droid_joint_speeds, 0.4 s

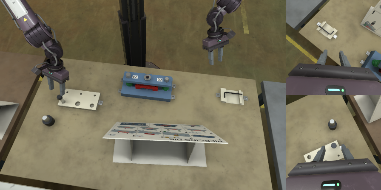R joints 83 96 -123 115 -35 -37 -39, 352 -489 125, 32 -32 -89, -71 -71 0, 54. L joints 88 70 -125 123 -35 -44 -46, 434 279 154, 50 8 -86, 15 -99 0, 40. Torso joints 915. Base. Camera 888 -227 902, -45 13 -89, 29 96 -1

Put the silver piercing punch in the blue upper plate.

[-0.16, -0.25, -0.12, -0.26, 0.32, 0.06, -0.01, 0.51, 0.00, 0.00, 0.00, 0.00, 0.00, 0.00, 0.00, 0.64, 0.000, 0.000, 0.000, 0.000]
